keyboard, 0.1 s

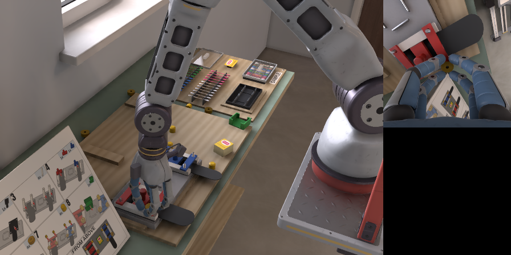R -42 826 897, 0 100 0, 65 0 -76, 5, tips 19 -10 147, 18 11 147, -18 11 147, -18 -11 147. Camera 899, 4 56 83, 100 -6 0

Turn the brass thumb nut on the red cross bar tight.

> f1 q13 x5 thumb 0 3 0 index 0 -3 0 middle 0 -2 0 ring 0 3 0
